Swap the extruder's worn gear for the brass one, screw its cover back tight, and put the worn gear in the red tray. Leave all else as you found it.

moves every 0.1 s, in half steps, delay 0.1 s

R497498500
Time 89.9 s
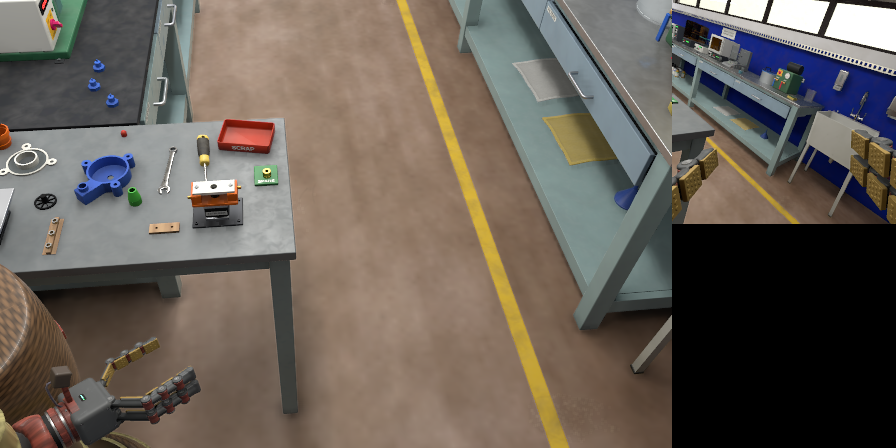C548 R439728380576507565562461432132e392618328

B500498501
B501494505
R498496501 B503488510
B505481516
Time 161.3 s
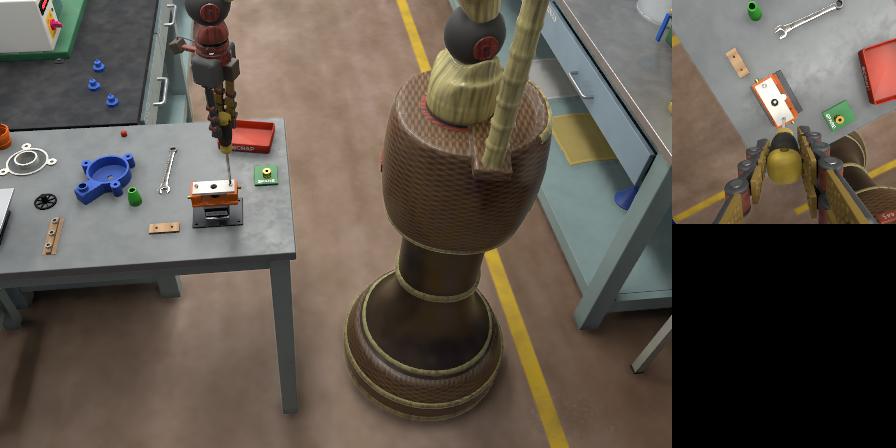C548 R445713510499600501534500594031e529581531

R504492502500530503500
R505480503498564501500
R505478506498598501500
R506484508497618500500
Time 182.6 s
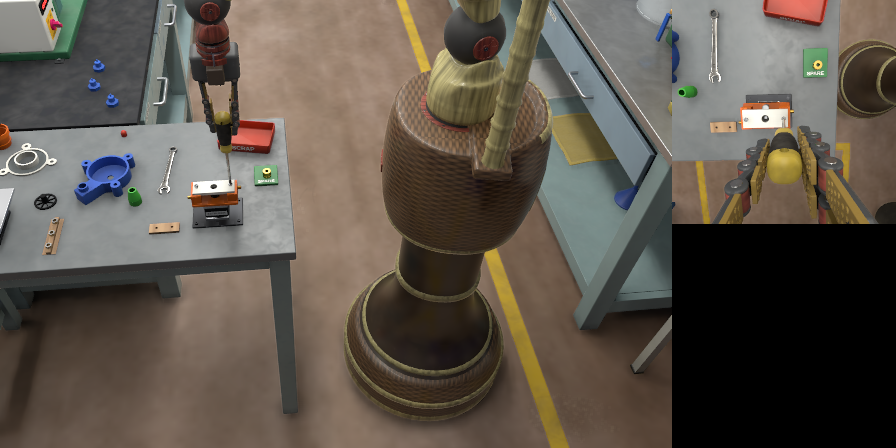C548 R446712511500600501597499525031e529581531

R500506500503370503500
R502506499503388503500
R503506500501412502500
R503506500501446502500
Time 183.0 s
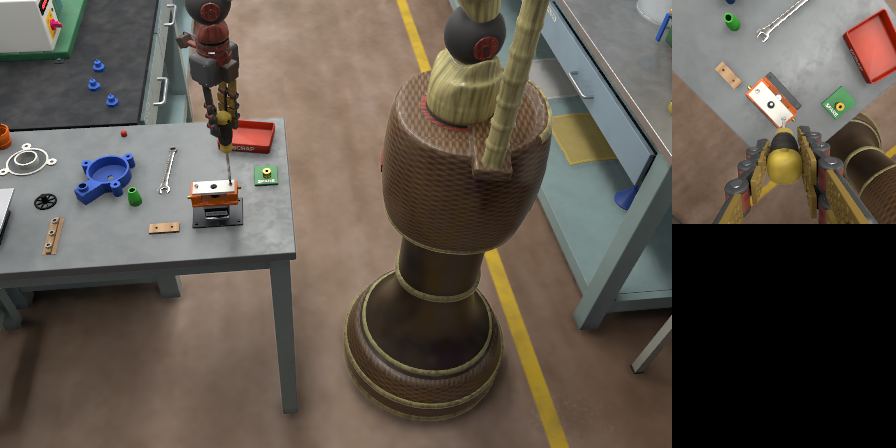C548 R445712510499600501549499587031e529580531

hold
hold
hold
R505494503498530501500
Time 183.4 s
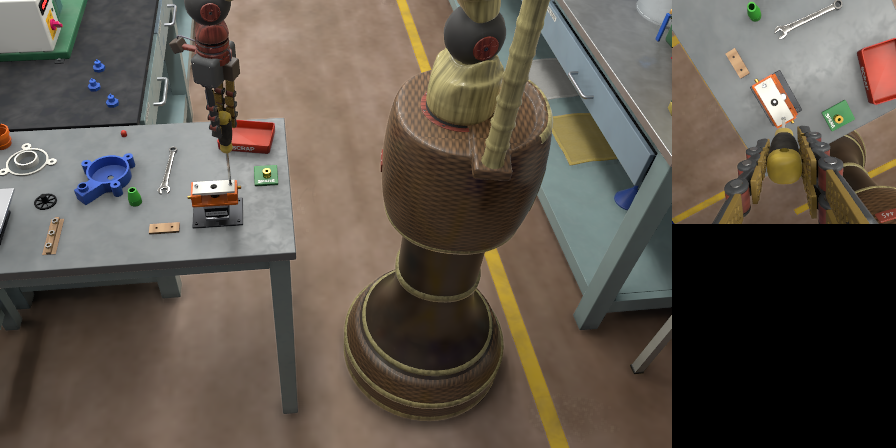C548 R445712510499600501534499594031e529580531

R505482506498564501500
R505480506498596501500
R508484506497616500500
R510494505497628500500
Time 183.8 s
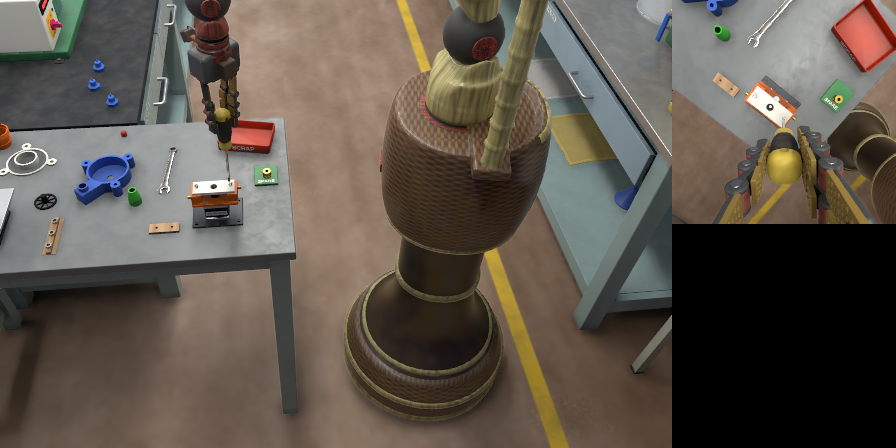C548 R445710511499600502573499568031e531580532

R508496504497630500500
R507496502497630500500
R507496502497630500500
R507496502497630500500
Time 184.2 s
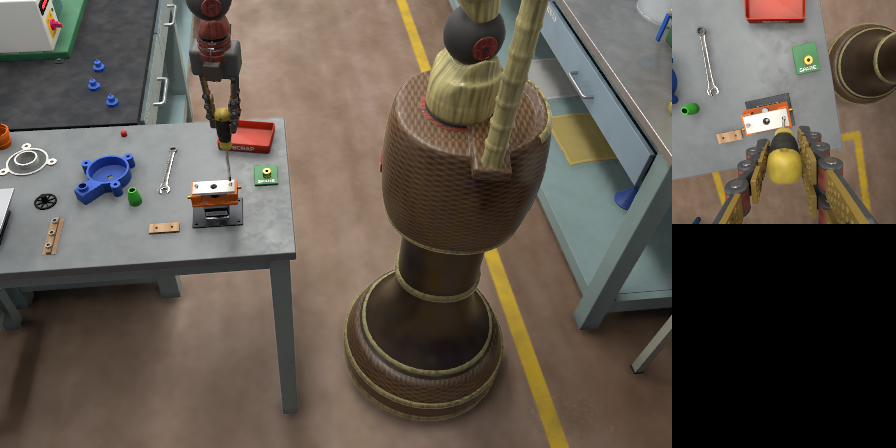C548 R446710511500600502599500485031e531579532

R507496499497630500500
R506496498497630500500
R506496498497630500500
R504496499497630500500
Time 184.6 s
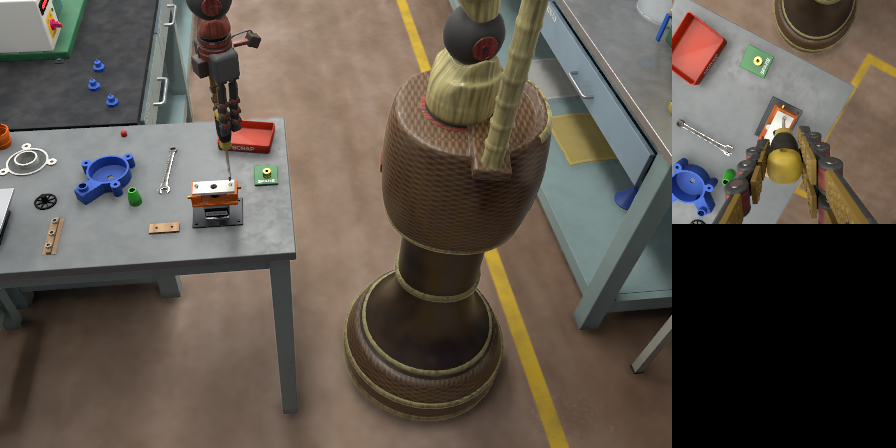C548 R447710510501600501550500413031e531579532

R503496497497630500500
R503496497497630500500
R502496496496630501500
R500496497496630501500
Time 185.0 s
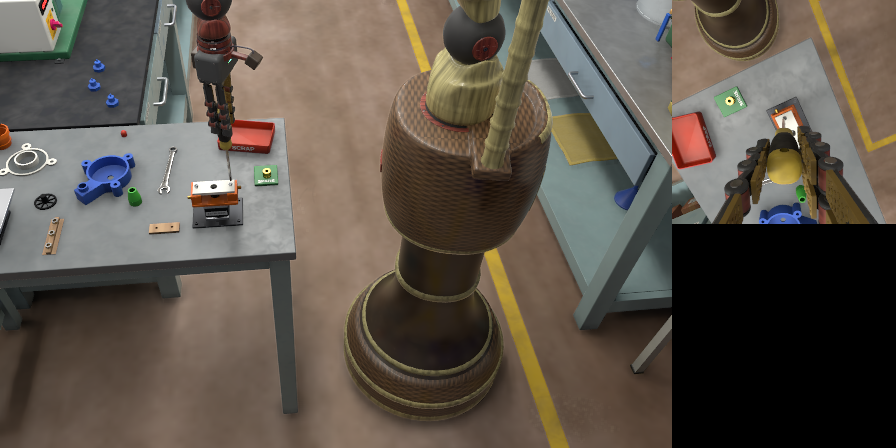C548 R447710509502600500463500407031e531579532

R499496498497630500500
R498496501497630500500
R498496501497628500500
R498500501497628500500
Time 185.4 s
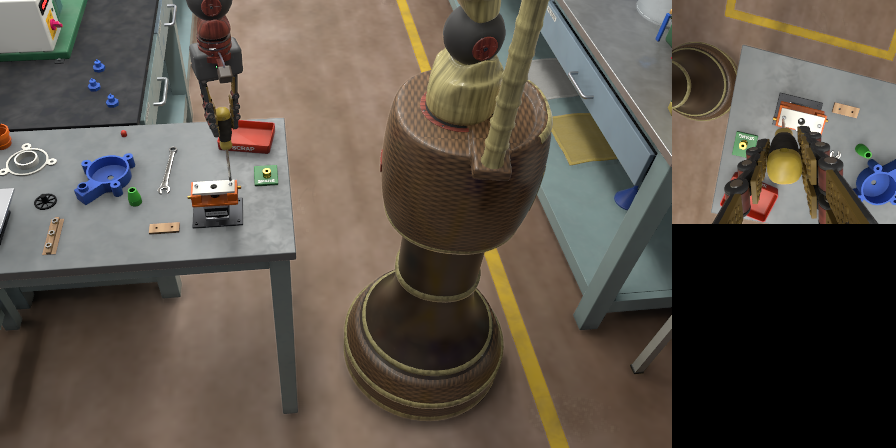C548 R446710509500600499404500471031e531579532

R498504501497628500500
R500512503498618501500
R500516503498592501500
R503512503500522500500
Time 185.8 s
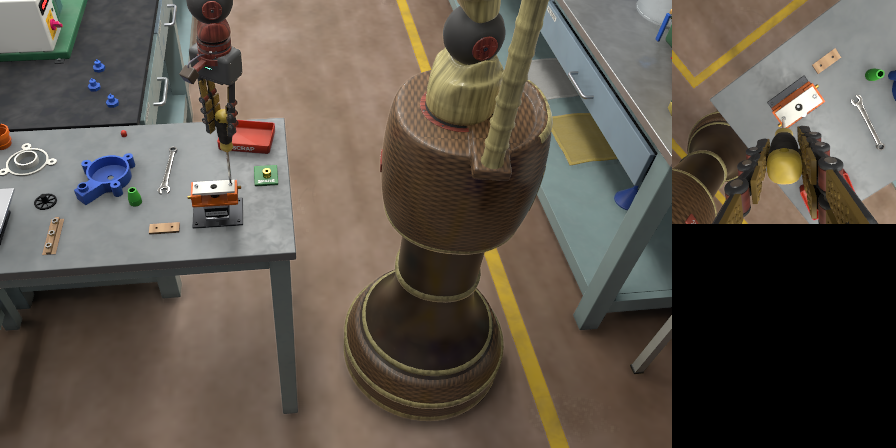C548 R445712509499600499414499551031e530580532

R504506502500448500500
R507506502503396500500
R508506501503376500500
R510506502503368500500
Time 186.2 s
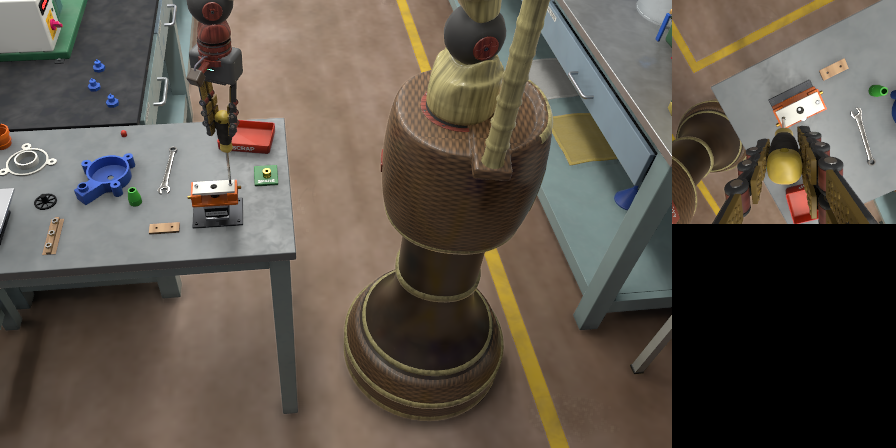C548 R446712509499600499402499518031e530580531

R508506504503368500500
R510506505503368500500
R508506506503368500500
R508506506503368500500
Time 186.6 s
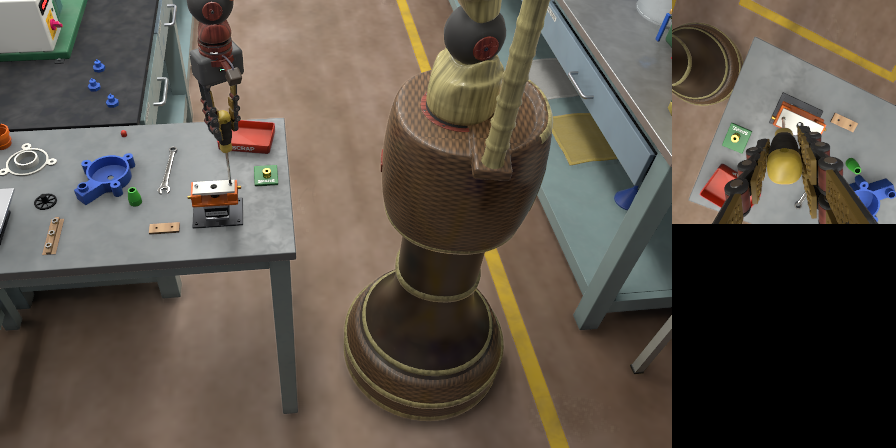C548 R447712509500600499425499434031e530580532

R506506508503368500500
R505506509503368500500
R504506507503368500500
R504506507503368500500
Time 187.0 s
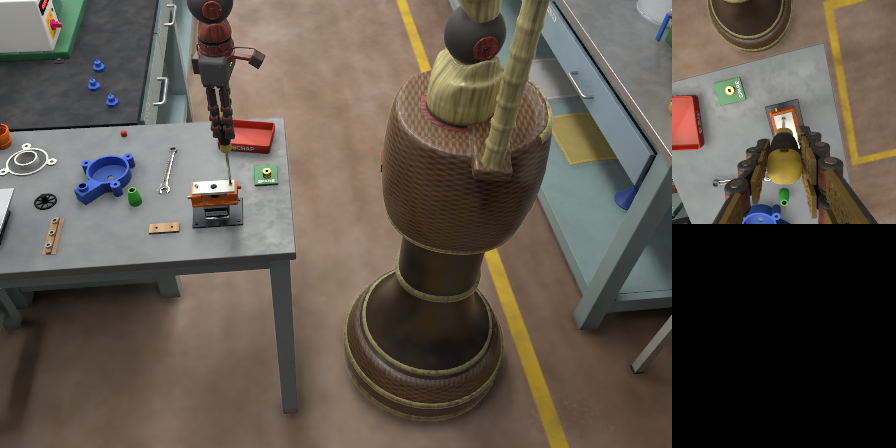C548 R447712510501600499504499400031e530580532

R502506506504368502500
R501506507504368502500
R501506507504368502500
R500506506504368502500
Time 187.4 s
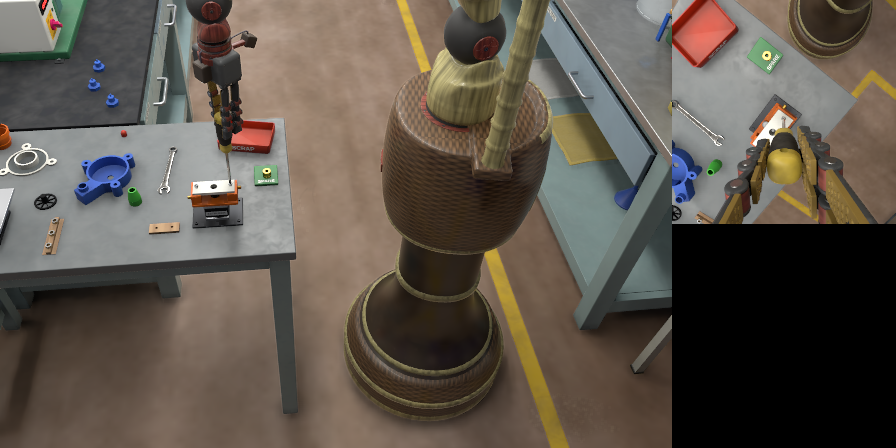C548 R447712511501600501580499440031e529580532

R498506504504368502500
R498506504504368502500
R498506501504368502500
R500506500504368502500
